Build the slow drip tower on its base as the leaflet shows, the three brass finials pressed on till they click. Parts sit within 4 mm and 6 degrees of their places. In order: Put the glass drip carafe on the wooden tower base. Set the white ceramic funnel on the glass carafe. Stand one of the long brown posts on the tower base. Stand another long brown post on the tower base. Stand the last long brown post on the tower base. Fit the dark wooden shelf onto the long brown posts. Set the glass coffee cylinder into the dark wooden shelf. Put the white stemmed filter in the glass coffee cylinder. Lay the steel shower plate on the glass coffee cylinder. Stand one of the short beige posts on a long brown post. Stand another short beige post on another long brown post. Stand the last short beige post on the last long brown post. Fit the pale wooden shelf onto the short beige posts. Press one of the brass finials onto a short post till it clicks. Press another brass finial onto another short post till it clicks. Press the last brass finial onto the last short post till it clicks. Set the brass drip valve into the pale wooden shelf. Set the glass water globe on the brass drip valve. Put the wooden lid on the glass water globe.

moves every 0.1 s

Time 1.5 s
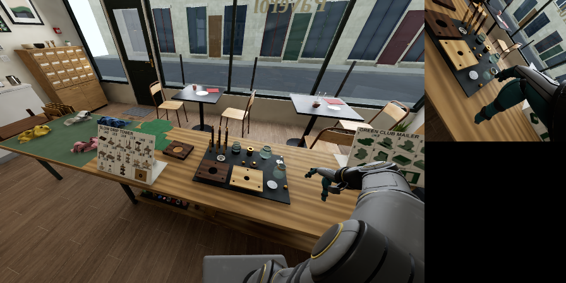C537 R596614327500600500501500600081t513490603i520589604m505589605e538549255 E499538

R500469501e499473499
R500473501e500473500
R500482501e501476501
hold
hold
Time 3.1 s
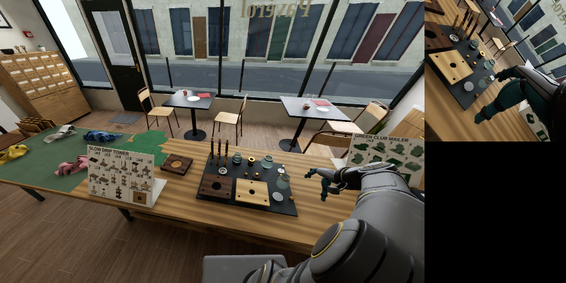C537 R596615327500600500501500600081t513490603i520589604m505589605e538549256 E499538

B548548464
B548548464
B546547465
B544544467
B540540471
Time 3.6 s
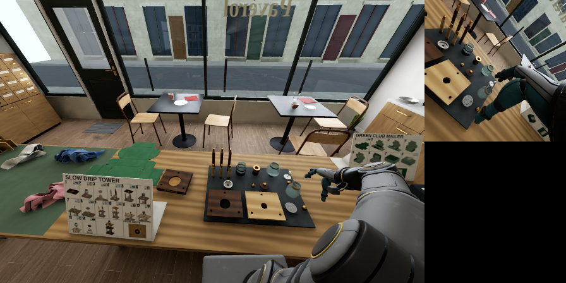C537 R596615327500600500501500600081t513490603i520589604m505589605e538549255 E499538

B534535475
B528529479
B521522484
B513514490
hold
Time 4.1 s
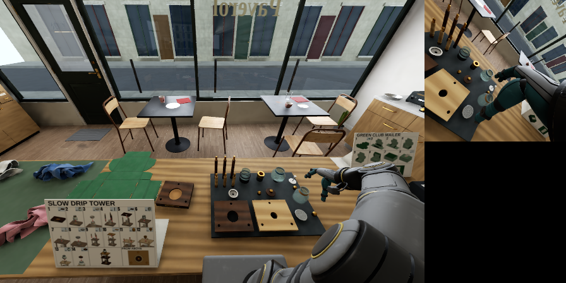C538 R596615326500600500501500600081t513490603i520589604m505589605e538549255 E499538

hold
hold
hold
hold
R504499506500498500500t500504501i500493501m500495500
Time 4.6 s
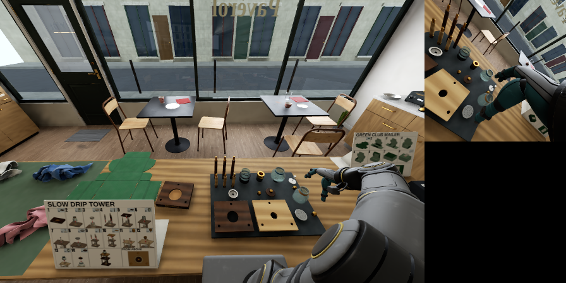C537 R596615327500600500501500600081t513490603i520589604m505589605e538549255 E499538

R510499511500496500500
R517509519500493500500t500505501i500494500m500495500
R522522526500490500500t500506500i500497500m500495500
R526536531500486500500t500503500i500499500m500499500
R529545534500484500500t500510501i500495501m500495500
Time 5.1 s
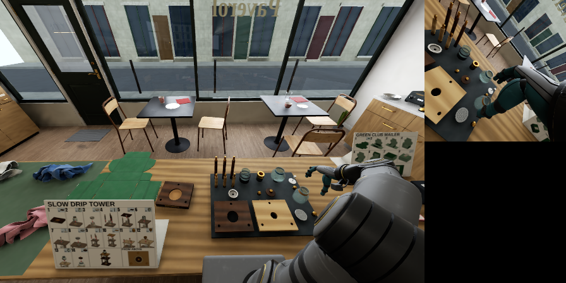C537 R602620334500600500490500600071t513497604i520580605m505582605e546550267 E499538

R531551535500482500500t500502500i500499500m500498500
R531554535501481500500t500508501i500496500m500496500
R530556535501480500500t500497500i500502500m500499500
R528556533501480499500i500502500
R526556532501481499500t500496499m500501500
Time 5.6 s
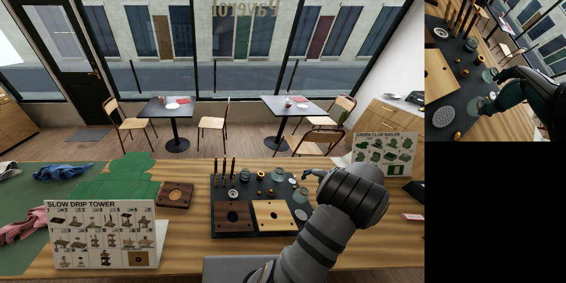C538 R615642348499600499463500593066t513501605i520579606m505579605e566565288 E499538

R525554529501483499500
R520547524501486500500
R516539519501490500500
R510529512501493499500
R506520507500496499500
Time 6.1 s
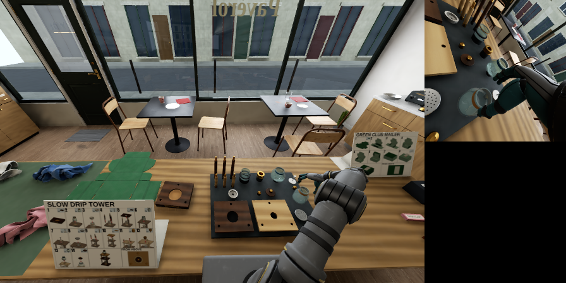C538 R624661357499600500446500584068t513499604i520580606m505580605e579586297 E499538

R503511504
R501505502500499500500
hold
R500500500
hold
hold
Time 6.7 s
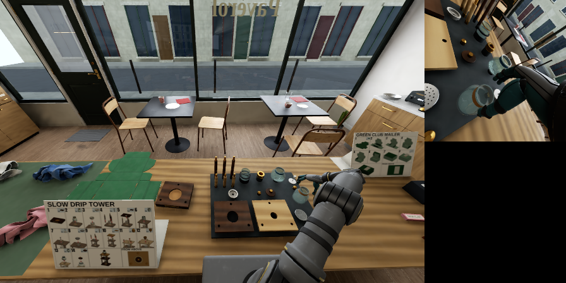C538 R624663358500600500444500583068t513499604i520580606m505580605e581589297 E499538

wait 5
R499506499
R499513499
R499518499
R500518499
R500513499500500499500
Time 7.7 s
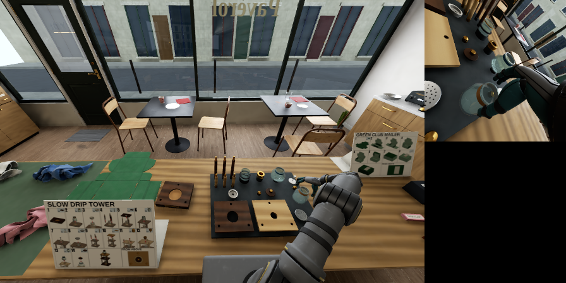C538 R624668358500600500444500583068t513499604i520580606m505580605e582591298 E499538

hold
hold
hold
hold
Rt500506500i500496500m500495500
hold
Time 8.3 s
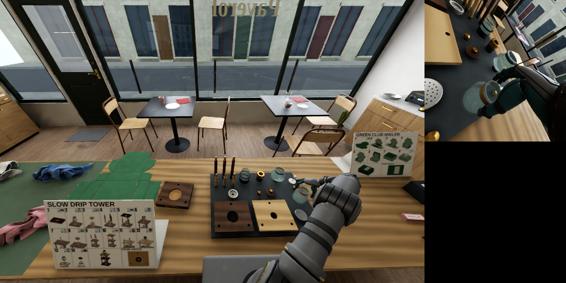C538 R624670357500600500444500583066t513500604i520579606m505579605e582592298 E499538

Rt500506500i500496500m500495500
Rt500505500i500496500m500495500
Rt500505500i500496500m500495500
Rt500505500i500496500m500495500
Rt500505500i500496500m500495500
